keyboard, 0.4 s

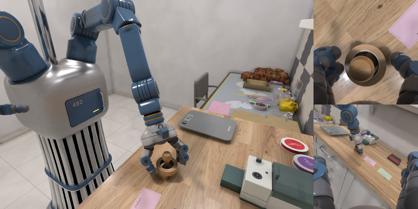R -370 193 352, 99 7 8, 10 -30 -95, 115, tips 0 -72 116, 15 70 117, -15 70 117. L 28 367 375, 28 83 -48, -92 9 -38, 70, tips 0 47 116, 15 -44 117, -15 -47 118. Camera 412, 0 43 90, 100 0 0

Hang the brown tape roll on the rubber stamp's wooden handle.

L> a7 r33 w12 z18 thumb 0 8 0 index 0 -9 0 middle 0 -8 0
